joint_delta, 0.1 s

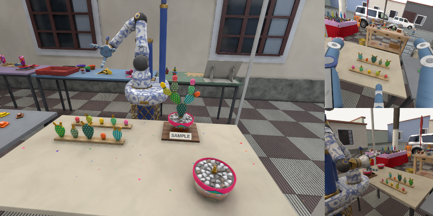R joints 5 -29 -110 131 45 89 -26, 120 -243 383, 99 10 -7, 7 -94 -32, 142, tips 0 -82 147, 71 41 147, -71 41 147. Torso joints 582. Base. Camera 1229 170 506, -91 -1 -41, -2 100 2

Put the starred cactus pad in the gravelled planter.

R499499499498499501501500 B540521482
